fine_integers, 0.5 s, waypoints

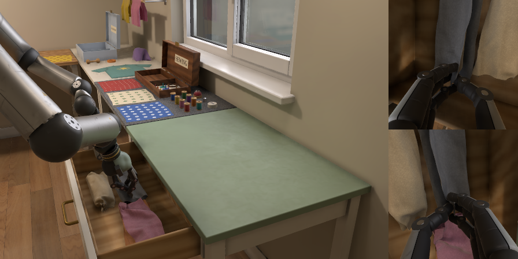R 447 -78 691, 31 16 -94, 95 -6 30, 0, tips 0 -9 145, 23 -1 145, 0 9 149, -23 -4 145. L 441 135 689, 30 -16 -94, -95 -6 -30, 0, tips 0 6 145, 23 1 145, 0 -9 149, -23 3 145. Base. Camera 238 -1102 1327, 37 84 -39, 91 -41 -1
44747,-7759,69106,21561,20798,5143,0,0,-880,14543,2303,-118,14483,0,854,14904,-2303,-378,14474,44121,13513,68942,-21556,20830,-5056,0,0,612,14479,2303,103,14514,0,-899,14895,-2303,342,14484,0,0,0

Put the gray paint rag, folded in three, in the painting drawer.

43975,-7831,68191,21792,21296,4430,6,0,11,14146,2303,-151,14448,0,-272,14473,-2303,-308,14486,43308,13496,68024,-21873,21310,-4268,0,0,-100,14141,2303,137,14483,0,164,14467,-2303,374,14467,1,1,0
